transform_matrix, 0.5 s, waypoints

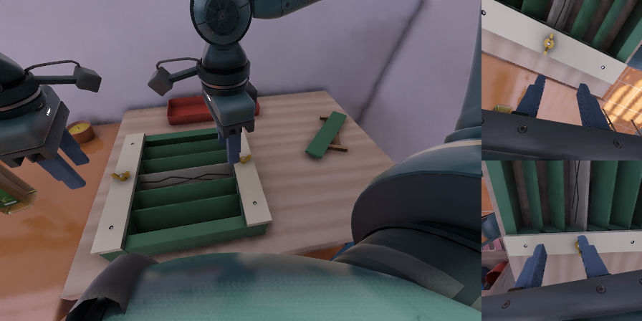R 346 -139 143, 0 0 -100, 99 -10 0, 44. L 415 108 143, 0 0 -100, -100 10 0, 44. Base. Head -28 48. Camera 100 -36 398, 60 -31 -74, -46 -89 0
right matrix: 0.103 0.995 0.005 0.346 0.995 -0.103 0.002 -0.139 0.002 0.005 -1.000 0.143; gripper: 0.044
left matrix: -0.098 -0.995 -0.003 0.415 -0.995 0.098 -0.002 0.108 0.003 0.002 -1.000 0.143; gripper: 0.044
base: 0.000 0.000 0.000
head: -0.481 0.831

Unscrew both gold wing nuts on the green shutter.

right matrix: 0.103 0.995 0.005 0.345 0.995 -0.103 0.002 -0.139 0.002 0.005 -1.000 0.143
left matrix: -0.098 -0.995 -0.002 0.415 -0.995 0.098 -0.003 0.108 0.003 0.002 -1.000 0.143
base: 0.024 -0.036 -0.007
head: -0.479 0.829
